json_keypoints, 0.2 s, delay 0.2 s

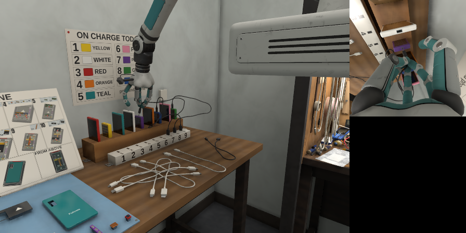R 749 -84 174, 24 -8 -97, 42 -89 18, 0, tips 0 -4 143, 48 -16 147, 4 7 143, -7 10 146, -10 -1 147. Base. Camera -32 560 354, 65 -72 -23, -74 -67 -1
{"arm": {"points": [719.6, -74.0, 289.8, 744.6, -74.9, 172.0, 753.1, -92.7, 175.7], "thumb": [0.0, -4.3, 143.1], "index": [48.4, -15.6, 146.6], "middle": [3.5, 6.5, 142.8], "ring": [-7.3, 9.7, 146.3], "little": [-9.5, -1.1, 147.1]}, "base": [0.0, 0.0, 0.000]}

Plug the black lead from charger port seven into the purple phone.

{"arm": {"points": [717.1, -61.0, 278.9, 741.7, -61.9, 161.1, 750.2, -79.6, 164.6], "thumb": [0.0, 8.7, 134.0], "index": [48.3, -15.4, 146.3], "middle": [-3.3, -4.2, 134.3], "ring": [1.8, -1.5, 138.0], "little": [4.3, 1.4, 139.1]}, "base": [0.0, 0.1, 0.000]}
